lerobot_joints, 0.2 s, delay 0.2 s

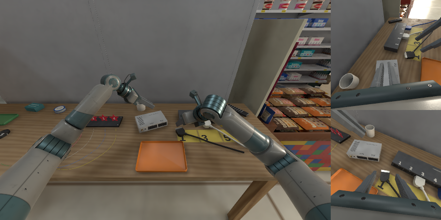R joints 56 29 -47 121 -138 97 42, 664 -103 109, 60 24 -77, 37 -93 0, 70. L joints 64 26 -41 84 75 -77 159, 778 81 143, 33 -64 -70, -89 -46 0, 15. Torso joints 650. Camera 144 0 553, 82 0 -57, 0 -100 0
{"right_j1.pos": 55.8, "right_j2.pos": 29.4, "right_j3.pos": -46.7, "right_j4.pos": 120.8, "right_j5.pos": -137.8, "right_j6.pos": 96.7, "right_j7.pos": 41.7, "right_grip.pos": 55, "left_j1.pos": 63.5, "left_j2.pos": 26.2, "left_j3.pos": -40.8, "left_j4.pos": 83.7, "left_j5.pos": 75.5, "left_j6.pos": -77.3, "left_j7.pos": 158.7, "left_grip.pos": 12, "t1.pos": 650.0}

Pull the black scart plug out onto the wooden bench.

{"right_j1.pos": 56.5, "right_j2.pos": 29.4, "right_j3.pos": -46.4, "right_j4.pos": 121.4, "right_j5.pos": -136.9, "right_j6.pos": 97.7, "right_j7.pos": 42.1, "right_grip.pos": 55, "left_j1.pos": 63.5, "left_j2.pos": 26.2, "left_j3.pos": -40.8, "left_j4.pos": 83.7, "left_j5.pos": 75.5, "left_j6.pos": -77.2, "left_j7.pos": 158.7, "left_grip.pos": 12, "t1.pos": 650.0}
